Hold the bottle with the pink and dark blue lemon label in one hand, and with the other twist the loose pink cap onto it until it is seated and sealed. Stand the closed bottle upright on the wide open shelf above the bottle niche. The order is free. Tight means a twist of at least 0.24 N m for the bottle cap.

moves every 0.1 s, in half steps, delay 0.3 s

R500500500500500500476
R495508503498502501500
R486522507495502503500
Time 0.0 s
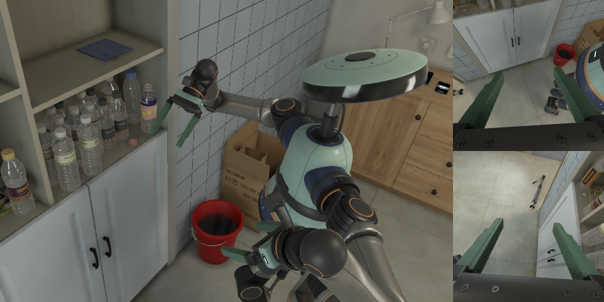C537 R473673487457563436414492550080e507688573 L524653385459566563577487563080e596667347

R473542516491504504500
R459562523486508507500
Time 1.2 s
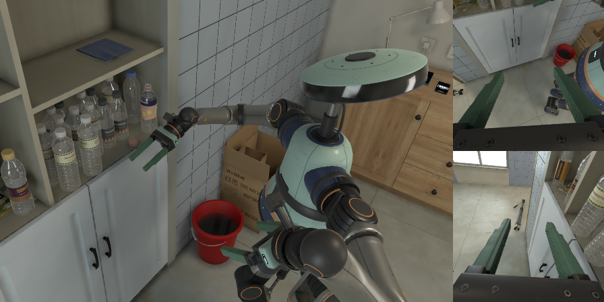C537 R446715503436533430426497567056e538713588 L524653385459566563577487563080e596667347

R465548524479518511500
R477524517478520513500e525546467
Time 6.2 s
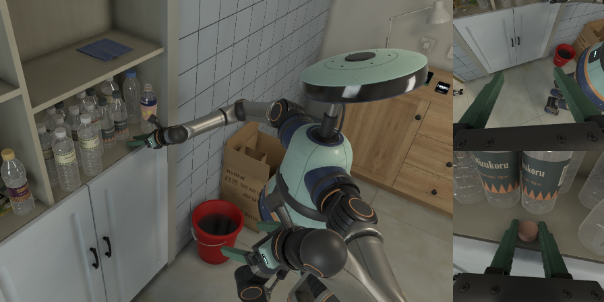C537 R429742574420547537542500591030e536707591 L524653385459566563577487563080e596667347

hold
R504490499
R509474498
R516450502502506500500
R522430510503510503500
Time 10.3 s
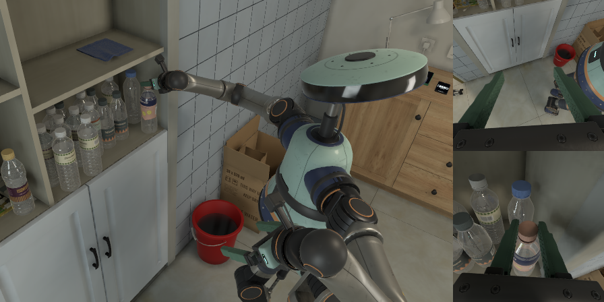C537 R442691601444547569577500563030e530692594 L524653385459566563577487563080e596667347

hold
hold
R500500500500500500511
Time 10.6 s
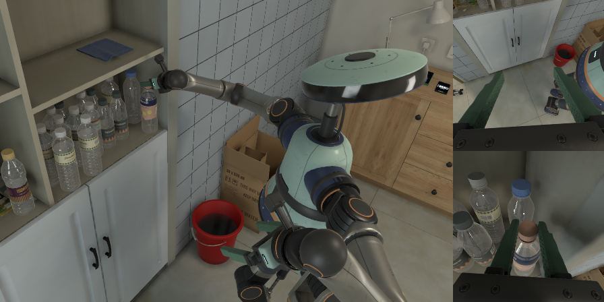C537 R442691601444547568577500563030e530692594 L524653385459566563577487563080e596667347

hold
hold
hold
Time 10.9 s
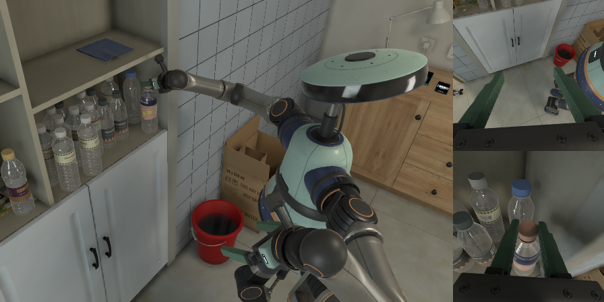C537 R442691601444547568577500563031e530692594 L524653385459566563577487563080e596667347

R503500495 L497504505498500500470
R509500490 L488510516495502497500
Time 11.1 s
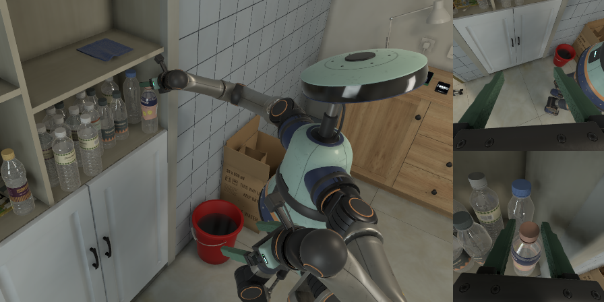C537 R442691601444547568577500563041e530692594 L524653385459566563577487563080e596667347

R517502480500500500529 L475518533492504492500
R524504471501502502500e502510499 L461530552486504488500
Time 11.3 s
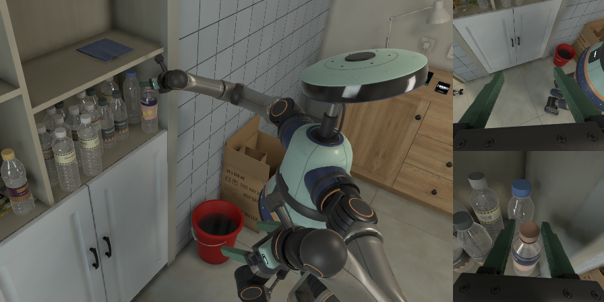C537 R442691600444547568577500563041e530692594 L524653385459566563576487563075e596667347

R525516465505504505500e503518497 L451538566482504487500
R520534470511506507500 L450540570481504487500
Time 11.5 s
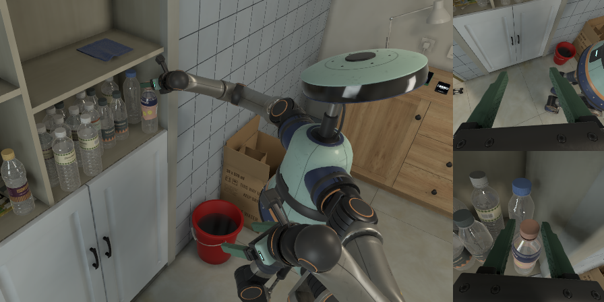C537 R444691598444547568577500563046e530692594 L522655388462569562577487562057e593666347

R514550477516508510500 L451542573481506487500
R509562482519512513500 L451546575481506487500
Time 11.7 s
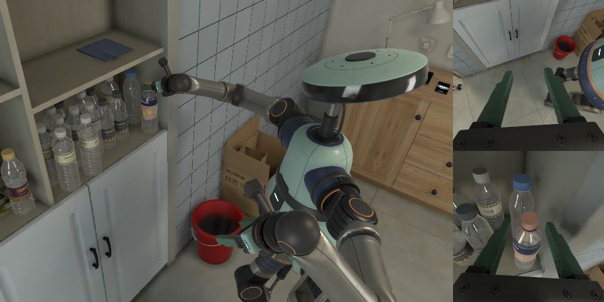C537 R446692594444545570578500562064e531694594 L517659395466575557577487562050e585665348

R506568485517512514500 L453546575481504487500
R503570488516512512500 L455546574481504487500
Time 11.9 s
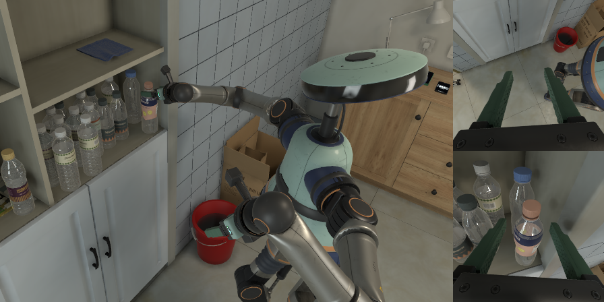C537 R448698592444538574580500560070e531697593 L511664403472580552578488561050e577663349

R499572496512512509500 L457546574480504489500e424478541
R493574502507510504500 L460546571482502489500
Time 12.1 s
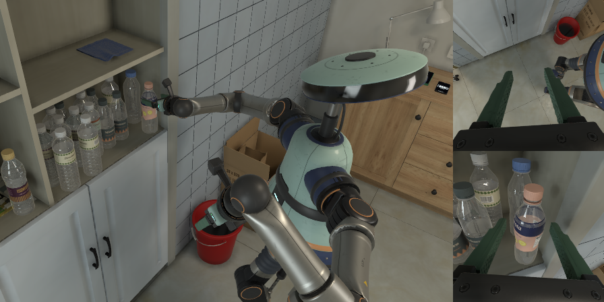C537 R449705590446530579582500557070e531701591 L506669411477585547579488561050e567661353

R492560506504508501500 L469536558485502492500
R495544505 L479528542489502495500
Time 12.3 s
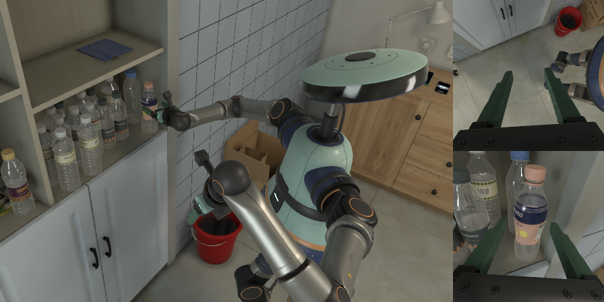C537 R449713589449524582585500553070e531706589 L501674420482590540579489560050e558659357

R497524503500502500500 L488514524
R500510502 L496506509498500500500
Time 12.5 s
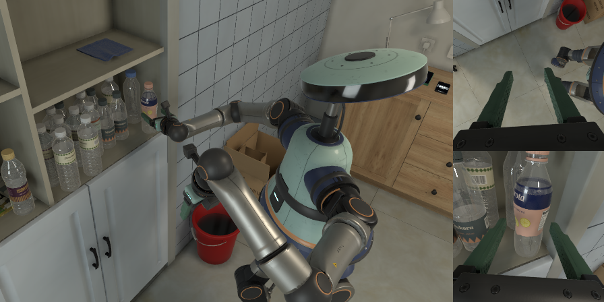C537 R448720590451522584587500550070e530709586 L498678427485593535579490560050e552657362

hold
hold
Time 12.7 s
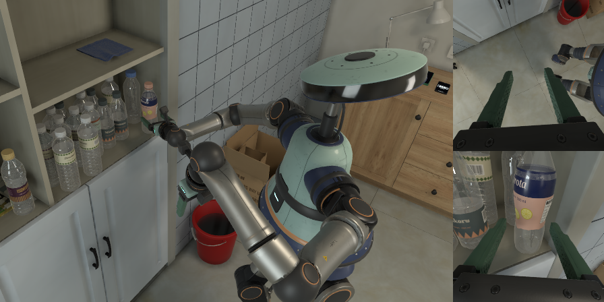C537 R447723590452522585587500549070e530710586 L496680430486594532580491560050e549657364

hold
R493500511
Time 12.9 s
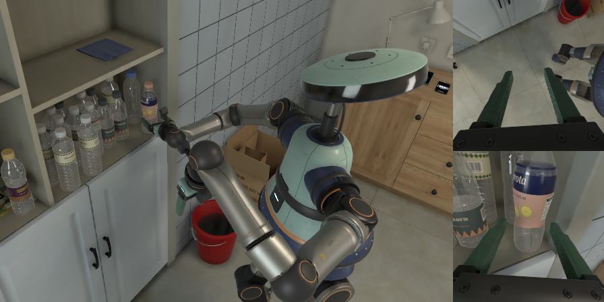C537 R447723590452522585587500549070e530710586 L496680430487594532579491560050e548657365

R488502524
R481502536498502501500
R477502544
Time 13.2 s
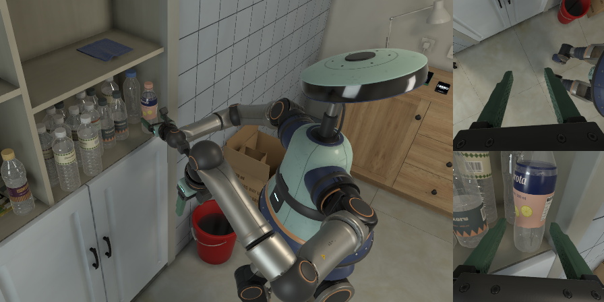C537 R447723591452522585587500549070e530710586 L496680430486594532579491560050e549657365

R478500538
R485502529
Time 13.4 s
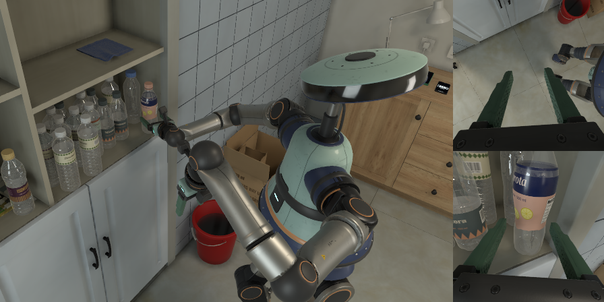C537 R446724594452522585587500549070e530709587 L496680430486594532579491560050e549657365

R492500515
R497500503
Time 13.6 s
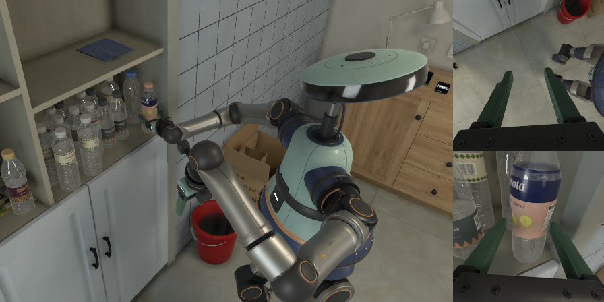C537 R443724599453523585587501548070e531708587 L496680430486594532579491560050e549657365

hold
R500500500500500500460
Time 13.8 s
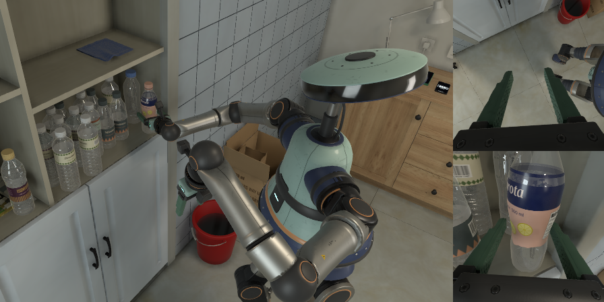C537 R442724601453523585587501548070e531707587 L496680430486594532579491560050e549657365

R500500500500500500460
R500500500500500500460
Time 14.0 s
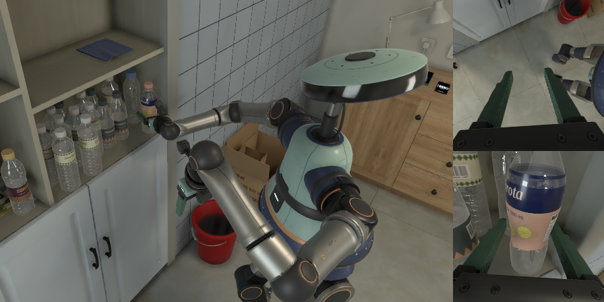C537 R441724601453523585587501549070e531707587 L496680430486594532579491560050e549657365

R500500500500500500460
R500500500500500500490
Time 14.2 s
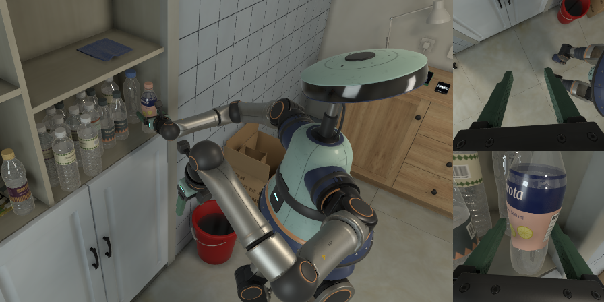C537 R441724601453523585587501549063e531707587 L496680430486594532579491560050e549657365

R500500500500500500490
R500500500500500500490
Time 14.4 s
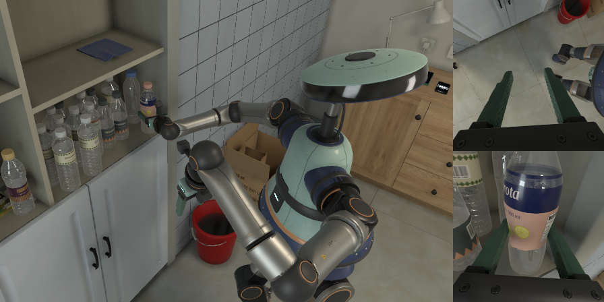C537 R441724601453523585587501549054e531707587 L496680430486594532579491560050e549657365

R500500500500500500490
hold
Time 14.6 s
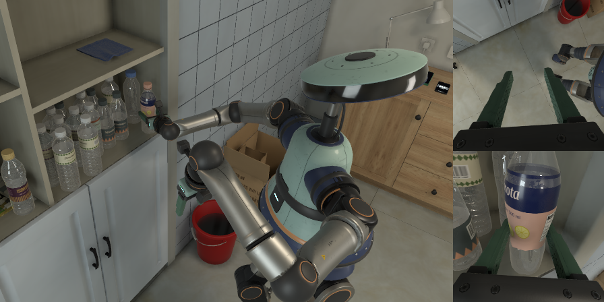C537 R441724601453523585587501549053e531707587 L496680430486594532579491560050e549657365

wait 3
R501494494 L495508513497500497500
R507490487500498500500 L487518528493502496500
R517486471500492500500 L478532548489502493500
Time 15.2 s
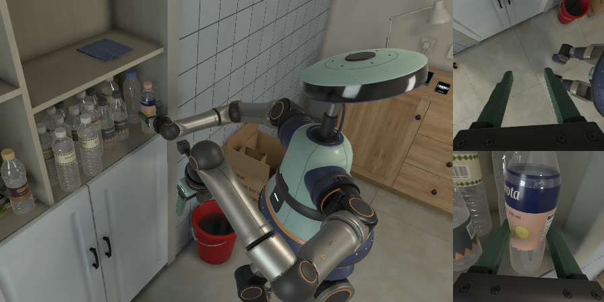C537 R441724601453523585587501549053e531707587 L496680430486594532579491560050e549657365

R532486454500484500500 L475542562485502492500
R547490435500476498500 L473548570482502491500
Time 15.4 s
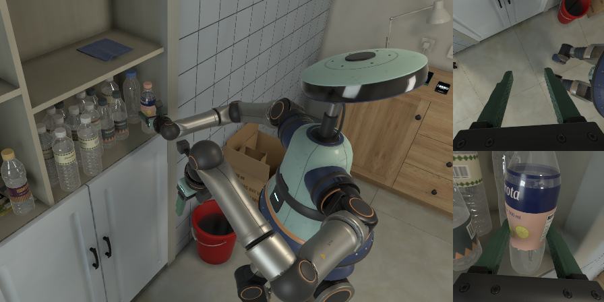C537 R442723600452523585587501549053e531707588 L495681432488594531580491560050e546656367

R556494423500472498500 L472548571481502493500
R554500414500468500500 L474550574481500493500
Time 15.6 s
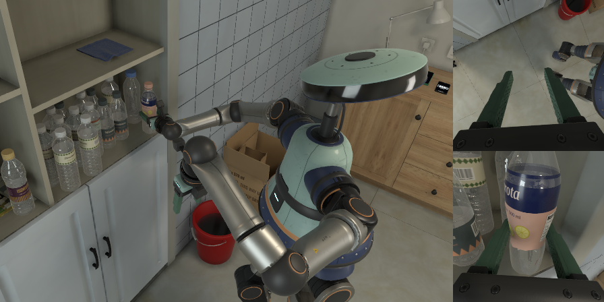C537 R444721597449523583585501553053e533706590 L493685437491596526580491560050e540656374

R546508412500468500500 L477550570483500494500
R535518408500466500500 L479552571483500496500
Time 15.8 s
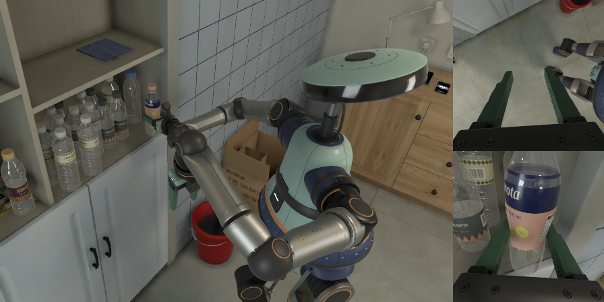C537 R450720589441523577579500561053e537704593 L490691445494598519580493559050e533655382

R524524401500464502500 L481550568483500496500
R519528398500464502500 L487538554486500499500
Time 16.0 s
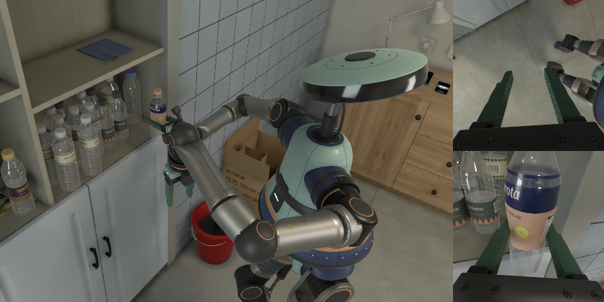C537 R455721579432523569571500570053e539703595 L487696453497599512580495560050e528656392

R517530397500464500500 L491526537492494500500
R517530395502464500500 L494514517498458500500
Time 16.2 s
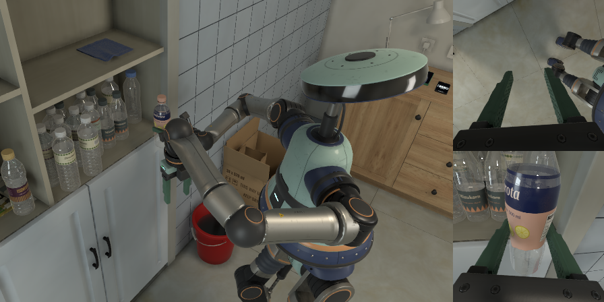C537 R459723569423523560562500579053e540705594 L485702461499600506580497560050e525656402

R517528395502462500500 L499504506500420500500
R517528397500462500500 L500500500500402502500
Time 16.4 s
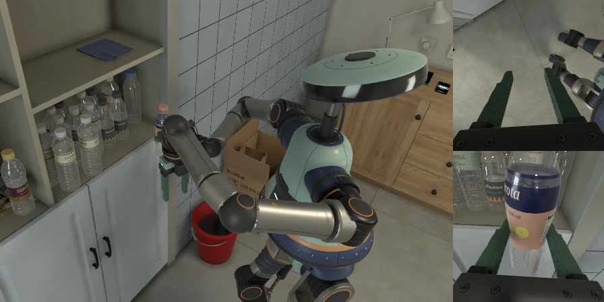C537 R461726558416523549551501586053e540708593 L484706466500600501580499560050e523657408

R519530398500462500500 L500500500500398502500
R519530398500464500500 L500500500500398500500
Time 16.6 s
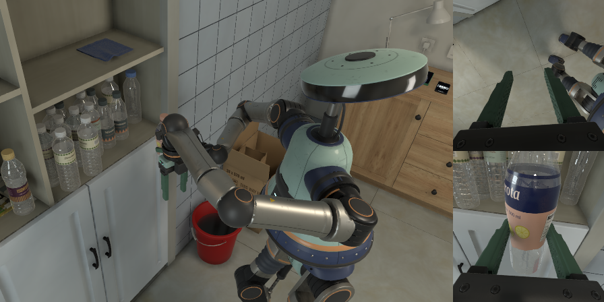C537 R463729547410522538539500592053e541712591 L483707467501600500565499576050e523657409

R519530396500464500500 L500498500500398500500e504486501
R519528398500464500500 L500498500500398500500
